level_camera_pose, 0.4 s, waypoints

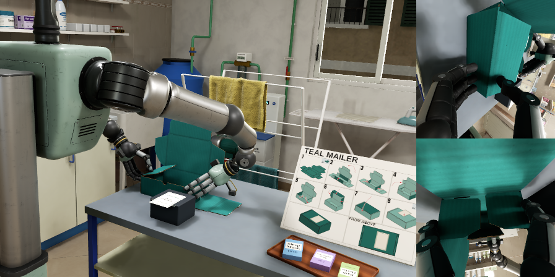R -6 587 1513, -71 64 28, -41 -7 -91, 126, tips 0 -92 134, 23 70 147, 0 83 141, -23 84 141. L -227 564 1596, 67 69 -28, 62 -72 -31, 34, tips 0 29 146, 23 -23 147, 0 -23 147, -23 -23 146. Base. Camera 639, 1 25 97, 100 -5 0
R499647628429564528459493409126t500500500i500500500m500500500r500500500 L443641649567569472562428469034t500500500i500500500m500500500r500500500 B500500500

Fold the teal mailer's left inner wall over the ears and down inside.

R499647628429564528459494409126t500508505i500502500m500501499r500498501 L446647647540591490581459459029t500495499
